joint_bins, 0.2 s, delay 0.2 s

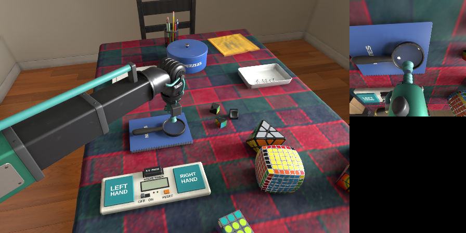R joints 54 88 131 120 0 -87 115, 481 -591 803, 0 0 -100, 19 -98 0, 40. Torso joints 526. Camera -63 -513 1336, 72 -11 -68, -18 -98 -3

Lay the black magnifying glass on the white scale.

128 128 128 128 128 128 128 255 128
